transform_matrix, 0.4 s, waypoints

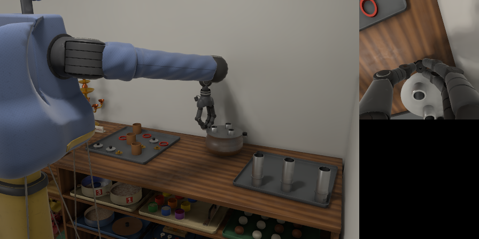R 934 -321 137, 1 0 -100, 91 -42 1, 13, tips 0 -18 176, 15 17 178, -15 18 178. Base. Camera -838 -1066 823, 84 43 -32, 46 -89 -1
matrix: 0.421 0.907 0.006 0.934 0.907 -0.421 -0.001 -0.321 0.001 0.006 -1.000 0.137; gripper: 0.013; thumb: 0.000 -0.018 0.176; index: 0.015 0.017 0.178; middle: -0.015 0.018 0.178
base: 0.000 0.000 0.000

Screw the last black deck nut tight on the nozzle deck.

matrix: 0.254 0.967 0.005 0.933 0.967 -0.254 0.001 -0.322 0.002 0.005 -1.000 0.137; gripper: 0.000; thumb: 0.000 -0.019 0.176; index: 0.015 0.018 0.178; middle: -0.015 0.019 0.178
